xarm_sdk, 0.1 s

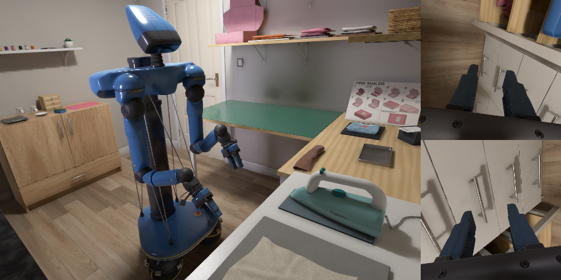R 547 -192 679, 74 1 -67, -67 0 -74, 46. L 423 162 736, 50 0 -87, 87 0 50, 36. Base. Camera 1141 -860 1380, -62 70 -36, 76 65 -6
right.set_servo_cartesian([546.9, -191.7, 678.6, -132.1, 0.2, -89.5])
right.set_gripper_position(413)
left.set_servo_cartesian([422.7, 162.0, 736.0, 149.9, -0.2, 90.2])
left.set_gripper_position(325)
base.move(0.0, 0.0, 0.0)

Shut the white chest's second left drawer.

right.set_servo_cartesian([515.3, -205.6, 697.6, -134.1, 0.2, -90.0])
right.set_gripper_position(449)
left.set_servo_cartesian([422.7, 162.0, 736.1, 150.0, -0.2, 90.2])
left.set_gripper_position(330)
